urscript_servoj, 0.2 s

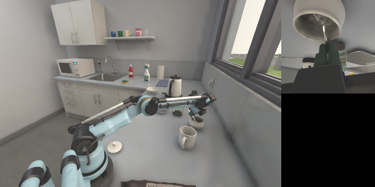R joints 4 71 96 34 79 85, 631 77 971, 22 53 -82, -97 8 -21, 7. Camera 40 -356 1384, 40 83 -38, 90 -44 0
servoj([0.0626, 1.2391, 1.6731, 0.5865, 1.3821, 1.4751])
rq_move(237)

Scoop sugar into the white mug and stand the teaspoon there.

servoj([-0.0025, 1.2255, 1.6332, 0.4018, 1.3752, 1.4454])
rq_move(255)
